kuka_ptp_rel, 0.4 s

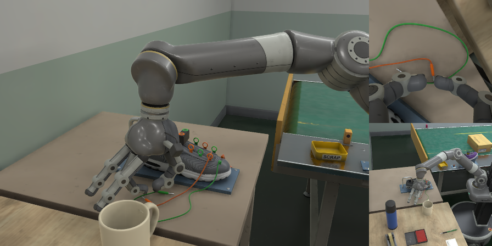R joints 8 47 56 66 -64 95 -51, 685 254 28, 4 8 -100, 45 89 9, 10, tips 0 -18 157, 30 124 157, 0 16 159, -30 124 157. Torso joints 540. Camera 279 761 452, 49 -79 -37, -85 -53 1

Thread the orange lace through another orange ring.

PTP_REL {A1 0.93, A2 0.93, A3 1.34, A4 2.81, A5 0.43, A6 -2.59, A7 -7.54}
GRIP(5.9)
SET_thumb({thumb_x 0.0, thumb_y 0.1, thumb_z 0.4})
SET_index({index_x 0.0, index_y 1.0, index_z -1.1})
SET_middle({middle_x 0.0, middle_y -1.3, middle_z 0.6})
SET_ring({ring_x 0.0, ring_y 1.2, ring_z -0.7})
